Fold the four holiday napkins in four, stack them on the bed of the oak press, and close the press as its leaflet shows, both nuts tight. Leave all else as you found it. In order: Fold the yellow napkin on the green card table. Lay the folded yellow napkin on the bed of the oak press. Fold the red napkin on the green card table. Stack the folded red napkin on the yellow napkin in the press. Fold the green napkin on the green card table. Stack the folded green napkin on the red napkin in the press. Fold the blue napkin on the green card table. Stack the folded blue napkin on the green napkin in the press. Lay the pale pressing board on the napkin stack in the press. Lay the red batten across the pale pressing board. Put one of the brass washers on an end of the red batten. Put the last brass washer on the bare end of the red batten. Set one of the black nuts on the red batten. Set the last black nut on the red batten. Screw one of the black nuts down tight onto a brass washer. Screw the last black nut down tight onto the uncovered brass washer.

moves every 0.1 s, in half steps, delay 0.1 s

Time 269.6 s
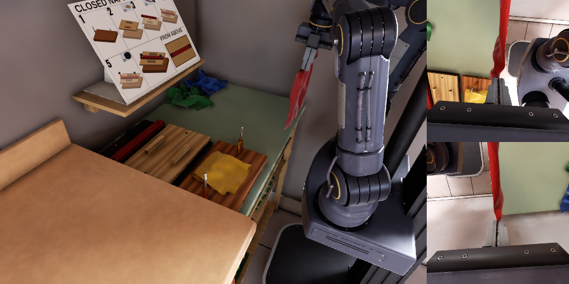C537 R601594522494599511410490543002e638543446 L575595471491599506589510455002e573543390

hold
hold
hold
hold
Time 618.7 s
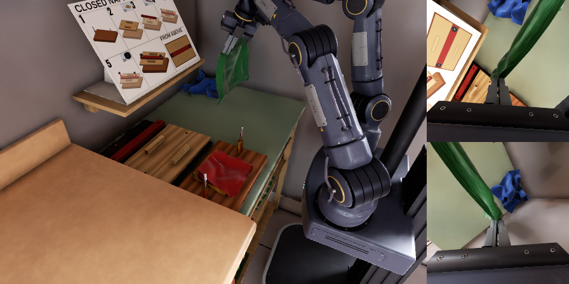C537 R537593553467591525447460575002e611545482 L511593501464591518593536504002e560560420

hold
hold
hold
hold
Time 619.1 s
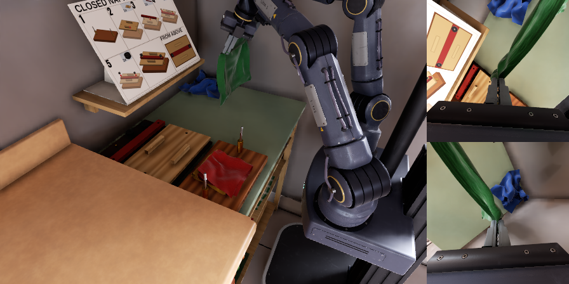C537 R537593553467591525447460575002e611545482 L511593501464591518593536504002e560560420

hold
hold
hold
R499520498 L499520498
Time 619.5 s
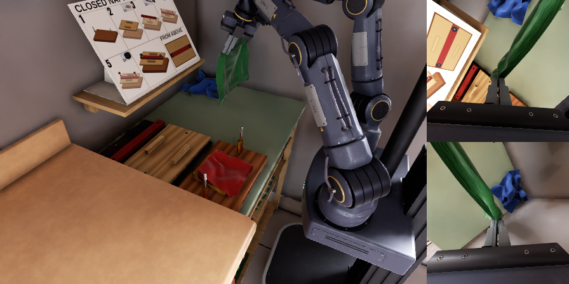C537 R537593553467591525447460575002e611545482 L511593501464591518593536504002e560560420

R497542500499500498500 L496542498499500498500
R496554501 L493554498
R498550501500500497500 L495550496499500498500
R509546495500502497500 L507546492500498497500
